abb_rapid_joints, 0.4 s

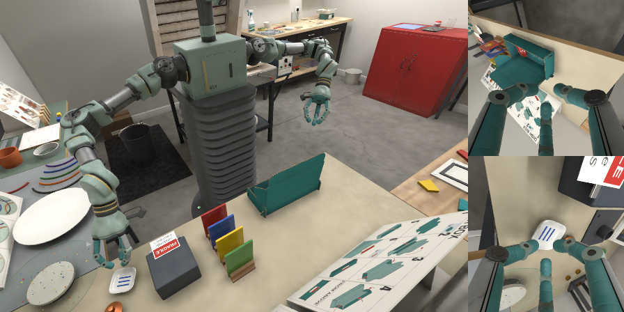R joints 46 75 -57 86 80 -65 56, 521 -590 925, 45 -18 -88, 81 -33 48, 25, tips 0 -21 147, 18 10 146, -18 10 147. L joints 39 83 -46 129 106 -48 -5, 422 261 1047, 43 -61 -67, -38 55 -74, 26, tips 0 21 147, 18 -10 147, -18 -10 147. Torso joints 435. Base. Camera 987 -421 1549, -69 35 -63, 50 86 -7
T_ROB_R: MoveAbsJ [46.2,74.6,-57.0,86.1,80.3,-65.2,55.6], vmax, fine, tool0;
T_ROB_R: g_MoveTo 25.2;
T_ROB_R: Set_thumb [0.0,-20.6,146.9];
T_ROB_R: Set_index [17.7,10.1,146.5];
T_ROB_R: Set_middle [-18.1,10.4,146.6];
T_ROB_L: MoveAbsJ [38.8,82.8,-46.3,128.9,106.1,-47.6,-4.6], vmax, fine, tool0;
T_ROB_L: g_MoveTo 26.1;
T_ROB_L: Set_thumb [0.0,21.1,146.9];
T_ROB_L: Set_index [18.1,-10.5,146.6];
T_ROB_L: Set_middle [-18.4,-10.5,146.9];
Set_torso [434.8];
Set_base [0.0,0.0,0.0];

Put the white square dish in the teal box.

T_ROB_R: MoveAbsJ [46.2,74.6,-56.9,86.1,80.2,-65.2,55.7], vmax, fine, tool0;
T_ROB_R: g_MoveTo 26.0;
T_ROB_R: Set_thumb [0.0,-20.8,146.9];
T_ROB_R: Set_index [18.0,10.2,146.6];
T_ROB_R: Set_middle [-18.7,10.9,146.9];
T_ROB_L: MoveAbsJ [38.8,83.1,-46.2,128.7,106.9,-47.5,-5.3], vmax, fine, tool0;
T_ROB_L: g_MoveTo 25.9;
T_ROB_L: Set_index [18.3,-10.5,146.6];
T_ROB_L: Set_middle [-18.5,-10.5,146.9];
Set_base [0.1,0.1,0.0];
